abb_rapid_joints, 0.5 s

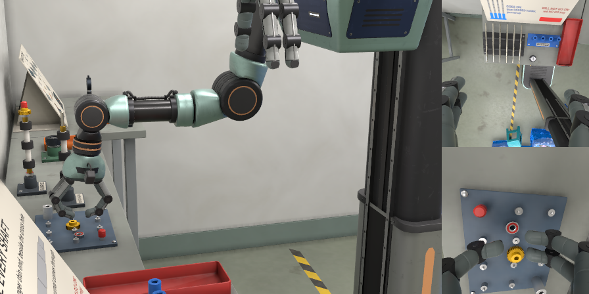R joints 11 4 81 3 -82 -8, 516 -266 903, 17 -1 -99, 98 13 16, 24, tips 0 -22 129, 12 19 130, -12 20 130. L joints 13 121 139 -59 77 -48, 315 327 1339, 0 0 -100, 0 -100 0, 126, tips 0 75 145, 12 -74 147, -12 -74 147. Torso joints 916. Base. Camera 574 1058 1436, -26 -92 -28, -96 27 0
T_ROB_R: MoveAbsJ [10.7,3.9,80.8,3.5,-81.8,-8.0], vmax, fine, tool0;
T_ROB_R: g_MoveTo 24.2;
T_ROB_R: Set_thumb [0.0,-22.0,129.1];
T_ROB_R: Set_index [11.5,19.0,130.1];
T_ROB_R: Set_middle [-11.5,19.5,129.9];
T_ROB_L: MoveAbsJ [12.7,121.0,138.8,-59.4,76.5,-48.4], vmax, fine, tool0;
T_ROB_L: g_MoveTo 126.1;
T_ROB_L: Set_thumb [0.0,75.1,145.4];
T_ROB_L: Set_index [11.5,-74.1,146.5];
T_ROB_L: Set_middle [-11.5,-74.1,146.5];
Set_torso [915.7];
Set_base [0.0,0.0,0.0];

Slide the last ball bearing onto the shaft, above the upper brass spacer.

T_ROB_R: MoveAbsJ [12.1,3.3,78.7,2.9,-82.8,-7.9], vmax, fine, tool0;
T_ROB_R: g_MoveTo 24.1;
T_ROB_R: Set_thumb [0.0,-21.3,128.9];
T_ROB_R: Set_index [11.5,19.9,130.2];
T_ROB_R: Set_middle [-11.5,19.5,130.2];
T_ROB_L: MoveAbsJ [12.6,121.1,138.8,-59.3,76.4,-48.5], vmax, fine, tool0;
Set_base [0.1,0.0,0.0];
